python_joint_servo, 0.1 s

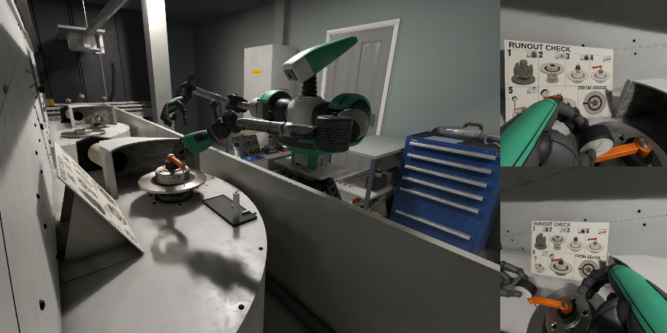R joints 89 90 -71 107 113 -56 32, 469 -315 1247, 5 64 -76, 100 -6 2, 49, tips 15 15 124, 24 79 126, 7 79 125, -10 40 66, -21 39 59. L joints 92 28 -90 101 -132 46 -70, 532 -116 1164, 8 -71 -70, -100 -7 -5, 17, tips 15 -31 123, 24 -63 125, 6 -64 124, -10 -43 56, -22 -42 51. Torso joints 361. Base. Camera 893 749 1415, -58 -75 -31, -80 61 2
right.servo_j([1.559, 1.576, -1.242, 1.873, 1.977, -0.971, 0.551])
right.gripper.move(0.049)
right.move_thumb(0.015, 0.015, 0.124)
right.move_index(0.024, 0.079, 0.126)
right.move_middle(0.007, 0.079, 0.125)
right.move_ring(-0.010, 0.040, 0.066)
right.move_little(-0.021, 0.039, 0.059)
left.servo_j([1.602, 0.484, -1.571, 1.767, -2.308, 0.811, -1.222])
left.gripper.move(0.017)
left.move_thumb(0.015, -0.031, 0.123)
left.move_index(0.024, -0.063, 0.125)
left.move_middle(0.006, -0.064, 0.124)
left.move_ring(-0.010, -0.043, 0.056)
left.move_little(-0.022, -0.042, 0.051)
torso.move(0.361)
base.move(0.000, 0.000, 0.000)

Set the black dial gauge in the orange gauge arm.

right.gripper.move(0.050)
right.move_thumb(0.015, 0.014, 0.124)
left.gripper.move(0.021)
left.move_thumb(0.015, -0.029, 0.123)
left.move_index(0.024, -0.066, 0.125)
left.move_middle(0.006, -0.066, 0.124)
